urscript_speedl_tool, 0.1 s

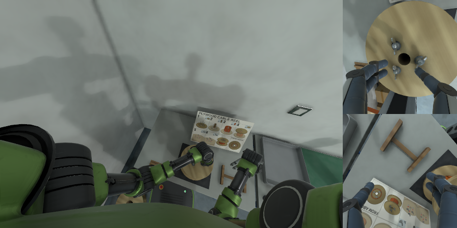R 464 845 181, 0 100 0, -90 0 -43, 112, tips 0 -65 145, 12 64 147, -12 64 147. L 181 882 194, -25 96 11, 87 27 -40, 57, tips 0 41 146, 12 -33 147, -12 -34 147. Base. Camera 1033, 0 83 56, 100 0 0

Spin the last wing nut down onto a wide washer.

speedl(in_tool([0.000, 0.000, 0.000, 0.00, 0.00, 0.00]), a=5) # right
rq_move(28) # right
set_thumb([0.000, 0.000, 0.000]) # right
set_index([0.000, 0.000, 0.000]) # right
set_middle([0.000, 0.000, 0.000]) # right
speedl(in_tool([0.046, -0.022, 0.006, 0.00, 0.00, 0.00]), a=5) # left
rq_move(153) # left
set_thumb([0.000, -0.021, -0.009]) # left
set_index([0.000, 0.000, 0.000]) # left
set_middle([0.000, 0.000, 0.000]) # left
set_base([0.000, 0.000, 0.00])
